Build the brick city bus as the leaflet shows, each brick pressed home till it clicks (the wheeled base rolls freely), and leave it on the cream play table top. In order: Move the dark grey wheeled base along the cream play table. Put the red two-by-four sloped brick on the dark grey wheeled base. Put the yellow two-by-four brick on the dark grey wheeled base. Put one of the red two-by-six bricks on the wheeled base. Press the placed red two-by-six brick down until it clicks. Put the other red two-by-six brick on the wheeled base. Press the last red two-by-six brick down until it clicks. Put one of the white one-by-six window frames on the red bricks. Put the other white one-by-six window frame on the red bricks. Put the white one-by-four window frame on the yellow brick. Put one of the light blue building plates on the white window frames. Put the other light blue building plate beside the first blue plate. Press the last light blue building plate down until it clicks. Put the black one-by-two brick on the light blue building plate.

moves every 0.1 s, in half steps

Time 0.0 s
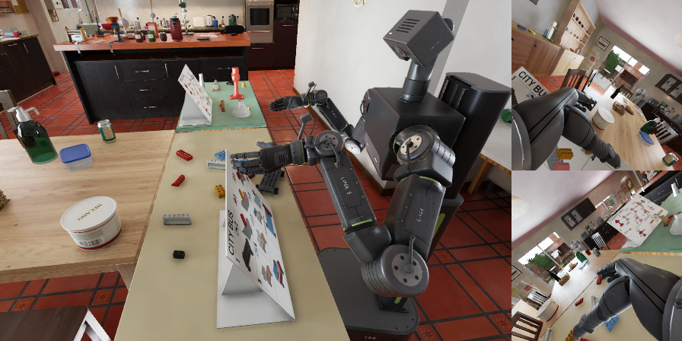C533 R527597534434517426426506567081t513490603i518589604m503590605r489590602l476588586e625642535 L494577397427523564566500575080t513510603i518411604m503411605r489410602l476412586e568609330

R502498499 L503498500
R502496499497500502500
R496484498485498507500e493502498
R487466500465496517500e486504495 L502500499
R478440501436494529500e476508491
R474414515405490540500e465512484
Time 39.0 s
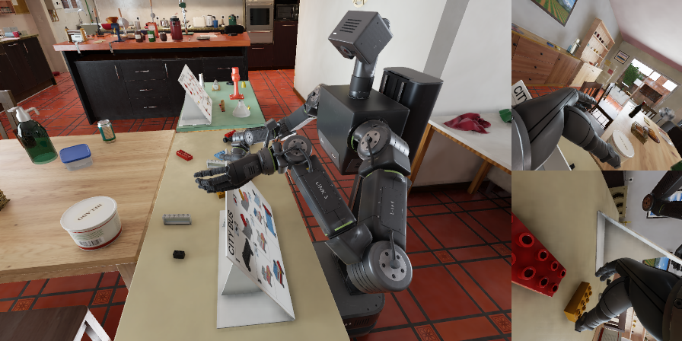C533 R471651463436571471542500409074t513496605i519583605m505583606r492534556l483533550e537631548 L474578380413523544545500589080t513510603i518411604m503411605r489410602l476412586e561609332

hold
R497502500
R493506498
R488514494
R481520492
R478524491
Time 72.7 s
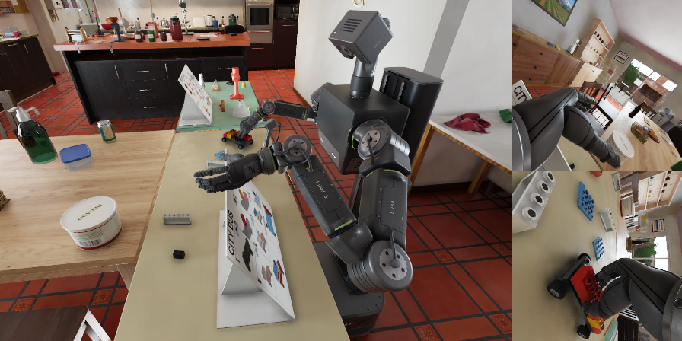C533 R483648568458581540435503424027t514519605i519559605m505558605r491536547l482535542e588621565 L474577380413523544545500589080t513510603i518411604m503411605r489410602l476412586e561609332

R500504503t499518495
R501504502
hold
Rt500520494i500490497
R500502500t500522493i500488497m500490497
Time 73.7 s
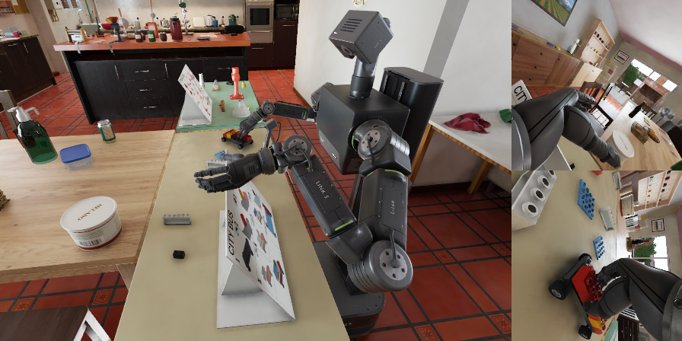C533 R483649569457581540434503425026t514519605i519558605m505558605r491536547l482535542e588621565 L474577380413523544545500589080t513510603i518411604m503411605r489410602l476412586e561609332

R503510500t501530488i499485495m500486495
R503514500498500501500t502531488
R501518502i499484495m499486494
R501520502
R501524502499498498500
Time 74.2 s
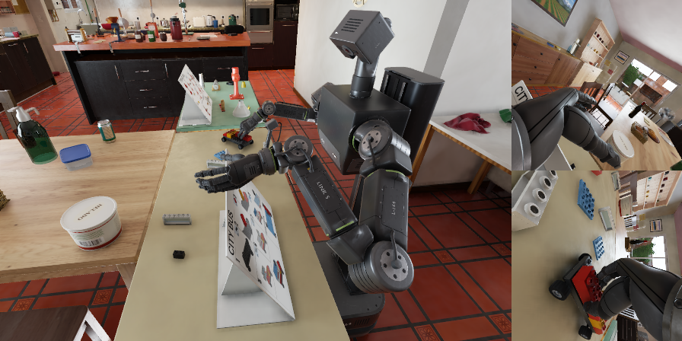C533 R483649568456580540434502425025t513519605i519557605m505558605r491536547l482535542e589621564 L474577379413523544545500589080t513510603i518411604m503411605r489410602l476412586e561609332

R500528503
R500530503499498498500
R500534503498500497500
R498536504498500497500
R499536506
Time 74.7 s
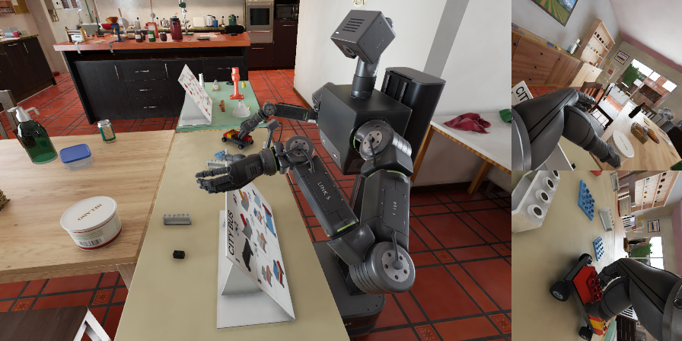C533 R484650568455580539434500425025t512519605i518556604m504557604r491536547l482535542e589622564 L475577379413522544545500589080t513510603i518411604m503411605r489410602l476412586e561609332

hold
hold
hold
R498536507
R496538505
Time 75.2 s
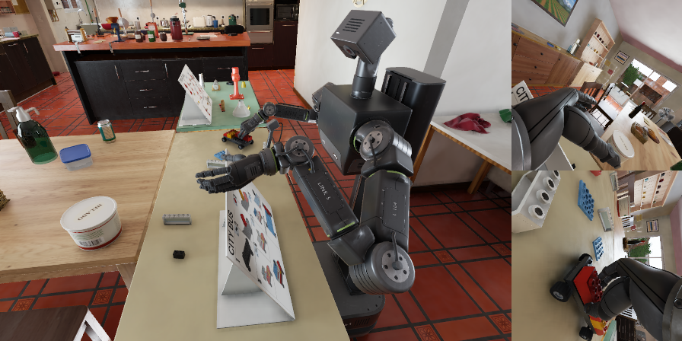C533 R484650568454580539434499425025t511519604i517556604m504557604r491536547l482535542e589622563 L475577379413522544545500589080t513510603i518411604m503411605r489410602l476412586e561609332

R496540505
R498542507502498493500
hold
R498540507501498492500
R498540507
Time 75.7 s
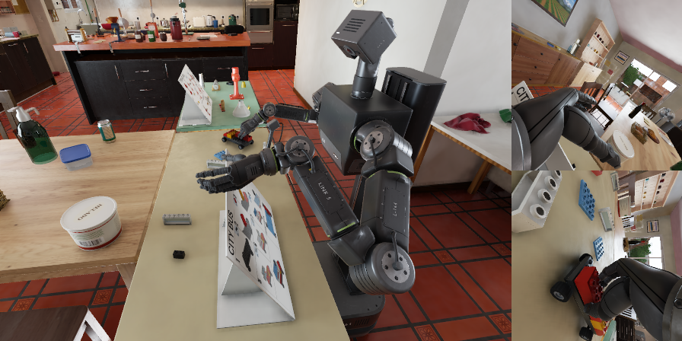C533 R484650568454580540434500425025t511518604i517556604m504556604r491536547l482535542e589622563 L475577379413522544545500589080t513510603i518411604m503411605r489410602l476412586e561609332

hold
hold
R496532505t502517496i501493499m500494498
R496524505t501500500i500499500m500499500
R494516505t500499500i500501500m500501500
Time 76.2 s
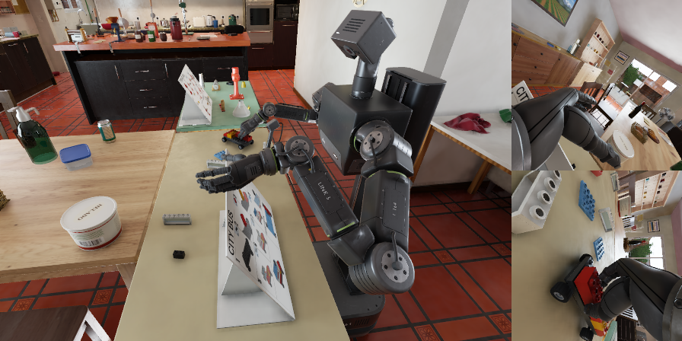C533 R484650568455580539434500425027t510517604i516555604m504556604r491536547l482535542e589622563 L475577379413522544545500589080t513510603i518411604m503411605r489410602l476412586e561609332

R495506504t500499500i501503501m500502500
R497500502t501500500i501504501m500503500
R497494500t500499499i501505501m500503500
R499490498t501495500i501512502m500506501r500499503l501498502
R499482498i502515502m501506501l500498504
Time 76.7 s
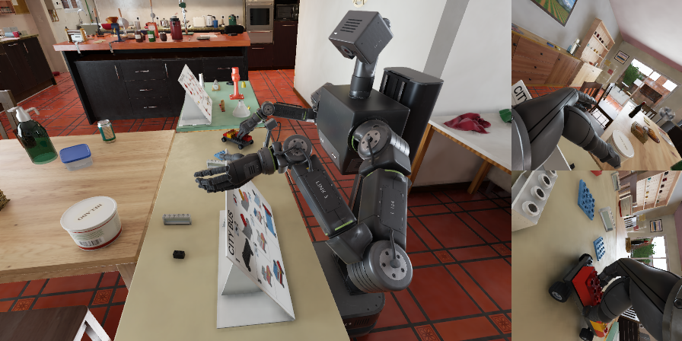C533 R483650568457581539435502424035t511513604i516560604m504561604r492536547l482535543e588621564 L474577380413523544545500589080t513510603i518411604m503411605r489410602l476412586e561609332

R500478500t501498500i504512501m501505501r500498506
R503476500t501501500i503502500r500499503l500501504
R503476500i502497500l501500504
R502476499m500501500r500500502
R502476499
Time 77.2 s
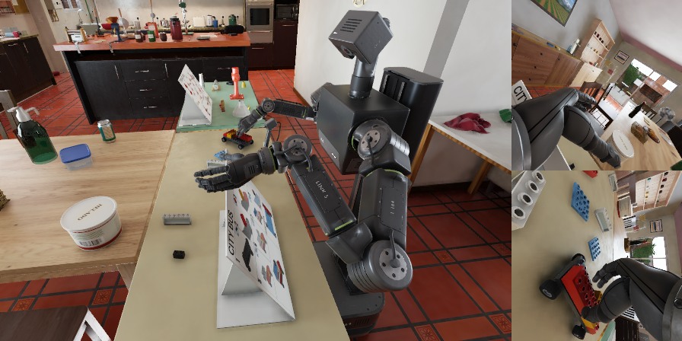C533 R482645568457581539435502424042t512512604i520567605m505565605r492534552l482533549e587620566 L474577380413523544545500589080t513510603i518411604m503411605r489410602l476412586e561609332

R502478499t500501500
Rr500500502l500500501
hold
hold
Rr500500501
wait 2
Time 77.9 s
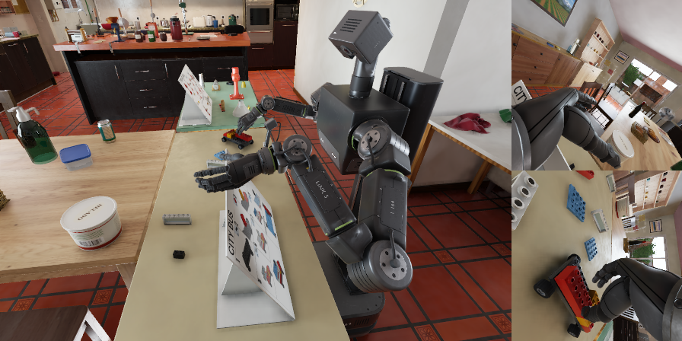C533 R482642568457581539435502424041t512512604i520567605m505566605r492534555l482533550e587619566 L474577380413523544545500589080t513510603i518411604m503411605r489410602l476412586e561609332

R504494502
R508490504502500499500
R516488508503502498500
R523490513504504495500
R524494515505504494500
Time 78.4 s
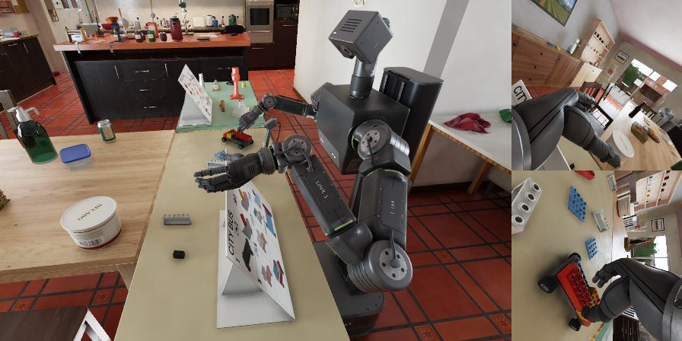C533 R485641570459581541434504425041t512512604i520567605m505566605r492534555l482533550e588619566 L474577380413523544545500589080t513510603i518411604m503411605r489410602l476412586e561609332

R523502513
R516506511
R509508506502502499500
R504512502
R503516500
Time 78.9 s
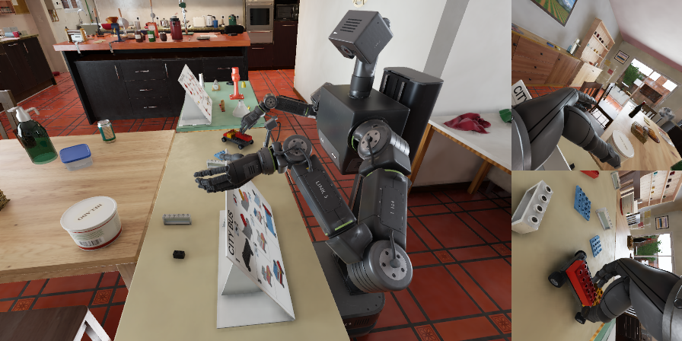C533 R487643571461581543433507426041t512512604i520567605m505566605r492534555l482533550e590618566 L473577380413523544545500589080t513510603i518411604m503411605r489410602l476412586e561609332

R502518499
R503520500
R503526500
R502530503500500497500i502501501
R501532504i503499501
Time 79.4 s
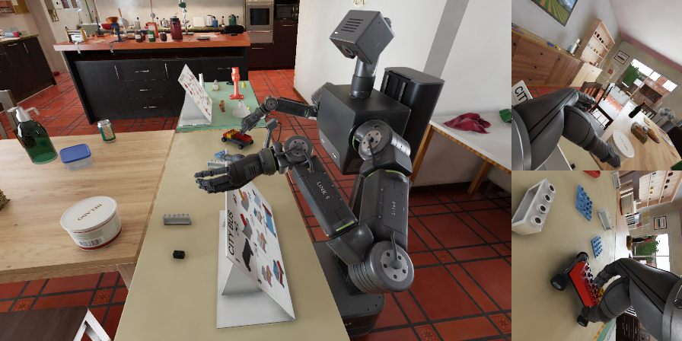C533 R487644570459581542433505426041t512512604i516567605m505566605r492534555l482533550e591619565 L474577379413523544545500589080t513510603i518411604m503411605r489410602l476412586e561609332

R502536506i505499501
R502536506
Ri507500501
Ri508500502
hold
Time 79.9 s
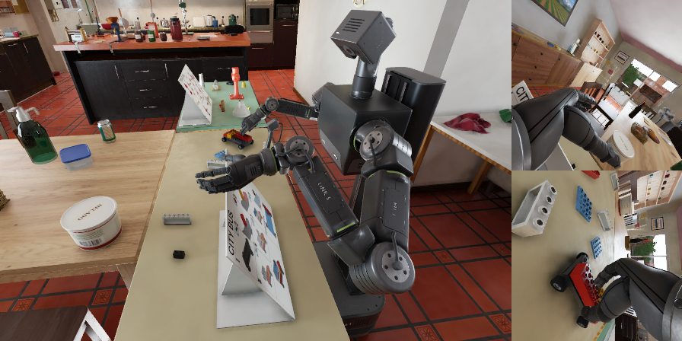C533 R487644570458580542433503426041t512512604i515566604m505566605r492534555l482533550e591620564 L474577379413522544545500589080t513510603i518411604m503411605r489410602l476412586e561609332

R500526510i509500502
R499520508
R499512508i510500502
R499508508
R500502507i509499501
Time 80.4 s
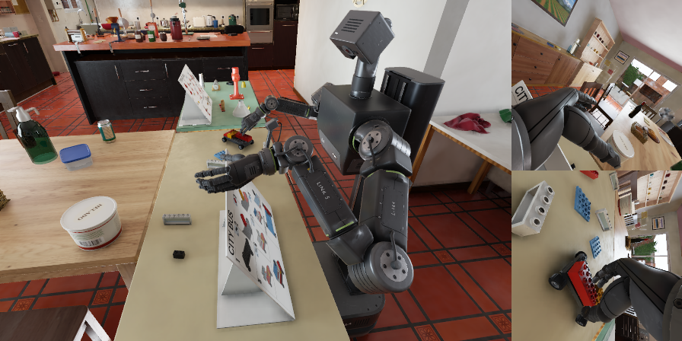C533 R487643570459581542433504426041t512512604i520567606m505566605r492534555l482533550e591620565 L474577379413523544545500589080t513510603i518411604m503411605r489410602l476412586e561609332

R500498507
R499492506
R501490504
R502490503i502497499
Ri500497499
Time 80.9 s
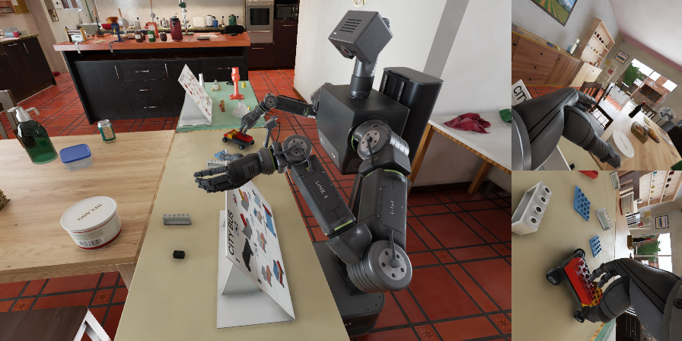C533 R487642571461582543433507426041t512512604i527565606m505566605r492534555l482533550e590619566 L473577380413523544545500589080t513510603i518411604m503411605r489410602l476412586e561609332

Ri497499499
Ri495501500
hold
Ri496501500
R501498502
R502494503
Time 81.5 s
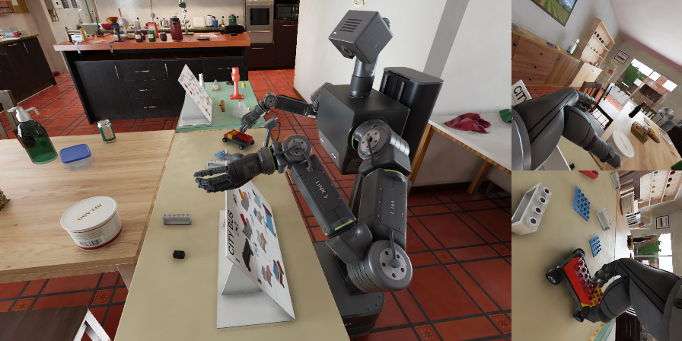C533 R487641571461582543433507426041t512512604i520566605m505566605r492534555l482533550e590618566 L473577380413523544545500589080t513510603i518411604m503411605r489410602l476412586e561609332

R502492509
R502490519
R501494524
R502500526
R502506519
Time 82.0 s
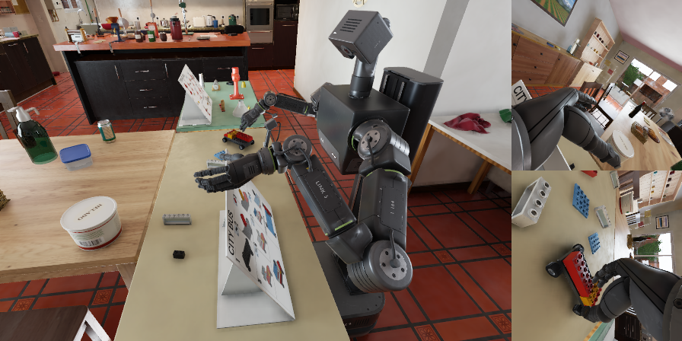C533 R487640575461582543433507426041t512512604i520566605m505566605r492534555l482533550e589617567 L473577380413523544545500589080t513510603i518411604m503411605r489410602l476412586e561609332

R501508512
R501510504
R503514500
R503516500
R503518500
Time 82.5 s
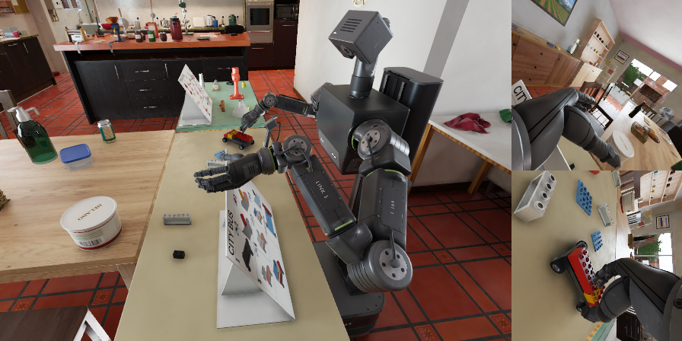C533 R487643576461582543433507426041t512512604i520566605m505566605r492534555l482533550e589618566 L473577380413523544545500589080t513510603i518411604m503411605r489410602l476412586e561609332

R503518500
R502520499
R503526500i501501500
R501530502
R502530503i502504501
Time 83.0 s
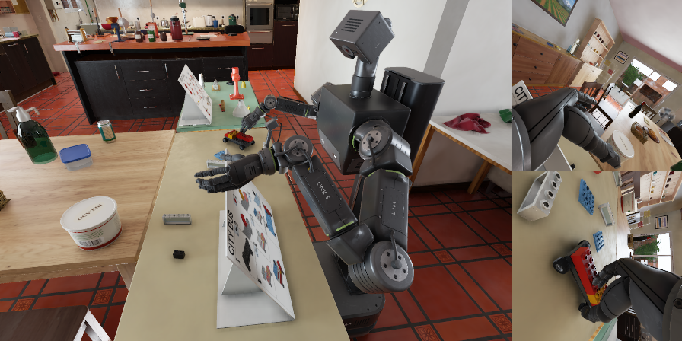C533 R487645576460581543433506426039t512512604i517561604m505566605r492534555l482533550e590619565 L474577379413523544545500589080t513510603i518411604m503411605r489410602l476412586e561609332

Ri504507502
R501524504i505508502
Ri506510502
R499520506i507511502
R499512506i507512502
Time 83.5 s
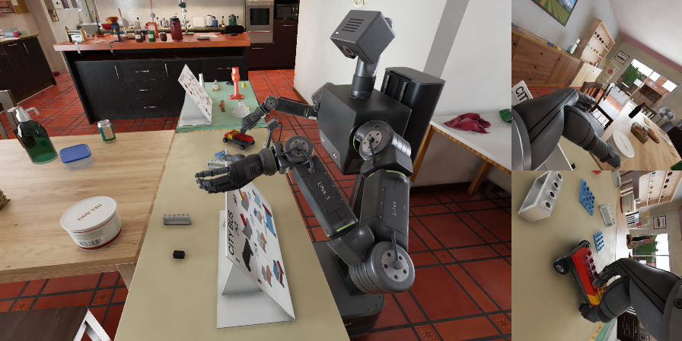C533 R488645576459581542433505426038t512513604i517561604m505566605r492534555l482533550e590620565 L474577379413523544545500589080t513510603i518411604m503411605r489410602l476412586e561609332

R499504506i508513502
R498498504i507514502
R497492502i508514501
R498488501i507514501
R499484498i506514500
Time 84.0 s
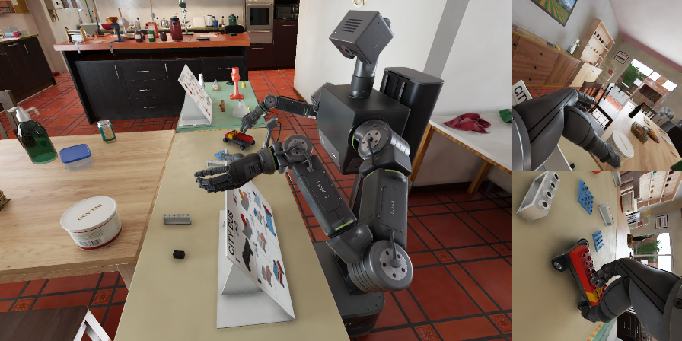C533 R488644576461581543433506426040t512513604i522564605m505566605r492534555l482533550e590619566 L474577380413523544545500589080t513510603i518411604m503411605r489410602l476412586e561609332

R500480497i505511500
R502480499i498499500
R503486500i494492500
Ri494491500
Ri496493499
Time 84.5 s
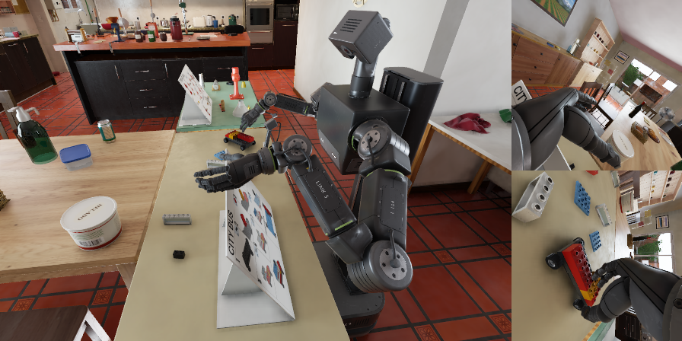C533 R487641576461582543433507426043t512513604i521570606m505566605r492534555l482533550e589618566 L474577380413523544545500589080t513510603i518411604m503411605r489410602l476412586e561609332

R502498499
hold
hold
R503494498
R505490496
R509486488
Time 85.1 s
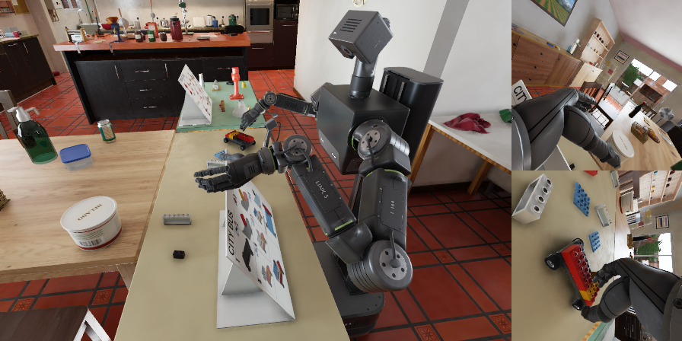C533 R488640576461582543433507426041t512513604i520566605m505566605r492534555l482533550e589617567 L474577380413523544545500589080t513510603i518411604m503411605r489410602l476412586e561609332

R513484477
R520490467
R522496460500498500500
R522504460
R520510467
